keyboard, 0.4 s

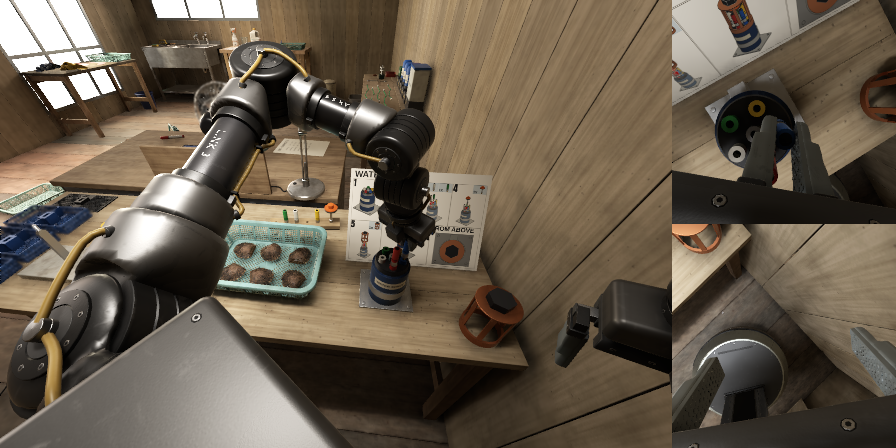R 302 274 79, 30 95 0, 78 -25 -57, 110. L 172 417 414, 29 93 24, 66 -1 -75, 14. Head 40 41. Camera 633, 0 65 76, 100 0 0

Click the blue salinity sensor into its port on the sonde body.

L> f9 x14
